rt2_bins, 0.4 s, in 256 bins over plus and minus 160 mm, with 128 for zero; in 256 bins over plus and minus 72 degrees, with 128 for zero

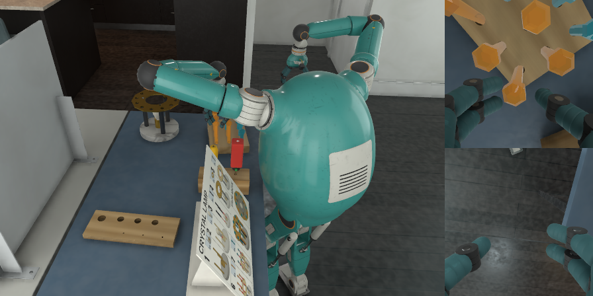R 361 -199 216, 0 0 -100, 34 94 0, 58, tips 0 -38 145, 12 37 147, -12 36 147. L 331 208 140, 0 0 -100, -89 -46 0, 33, tips 0 26 145, 12 -24 146, -12 -24 146. Base. Camera -766 768 933, 70 -38 -60, -46 -89 2

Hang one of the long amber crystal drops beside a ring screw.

0 128 128 128 128 128 128 138 128 128 128 128 128 128 128 128 128 128 128 128 128 128 128 216 128 122 127 128 133 127 128 133 127 128 128 128
